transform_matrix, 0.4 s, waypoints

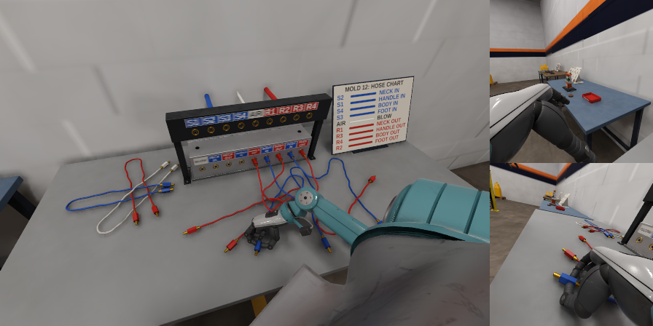R 304 -290 819, -17 44 -88, 87 49 8, 3, tips 18 33 106, 18 60 108, 7 44 68. L 394 476 1064, 68 -21 -70, -52 -82 -25, 72, tips 15 12 123, 16 -106 124, 6 -44 74. Base. Head -42 42. Camera 105 -56 1449, 55 -50 -67, -67 -74 0
right matrix: -0.464 0.870 -0.167 0.304 0.754 0.487 0.441 -0.290 0.465 0.079 -0.882 0.819; gripper: 0.003; thumb: 0.018 0.033 0.106; index: 0.018 0.060 0.108; middle: 0.007 0.044 0.068
left matrix: 0.521 -0.518 0.678 0.394 -0.537 -0.816 -0.212 0.476 0.663 -0.254 -0.704 1.064; gripper: 0.072; thumb: 0.015 0.012 0.123; index: 0.016 -0.106 0.124; middle: 0.006 -0.044 0.074
base: 0.000 0.000 0.000
head: -0.733 0.735

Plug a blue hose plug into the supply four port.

right matrix: -0.469 0.866 -0.173 0.303 0.750 0.494 0.441 -0.290 0.467 0.077 -0.881 0.821; gripper: 0.000; thumb: 0.021 0.055 0.092; index: 0.023 0.038 0.093; middle: 0.007 0.044 0.063
left matrix: 0.521 -0.519 0.678 0.394 -0.537 -0.816 -0.212 0.476 0.663 -0.254 -0.704 1.064
base: 0.000 0.001 0.001
head: -0.718 0.731
